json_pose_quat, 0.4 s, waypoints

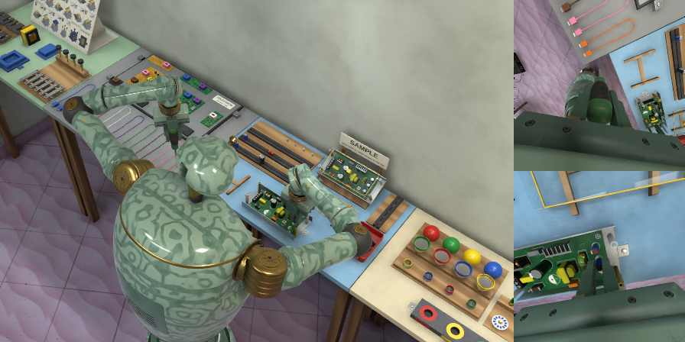R 475 -69 46, 0 1 -100, 1 -100 -1, 12. L 338 357 257, 0 -1 -100, 79 -61 0, 29. Base. Camera -539 -695 1602, 52 41 -75, 64 -77 2
{"right": {"position": [0.475, -0.069, 0.046], "rotation": [0.003, -1.000, -0.004, 0.001], "gripper": 0.012}, "left": {"position": [0.338, 0.357, 0.257], "rotation": [0.003, 0.898, 0.440, -0.004], "gripper": 0.029}, "base": [0.000, 0.000, 0.000]}

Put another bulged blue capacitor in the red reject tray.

{"right": {"position": [0.487, -0.099, 0.096], "rotation": [0.002, -1.000, -0.004, -0.001], "gripper": 0.000}, "left": {"rotation": [0.003, 0.897, 0.442, -0.003], "gripper": 0.019}}
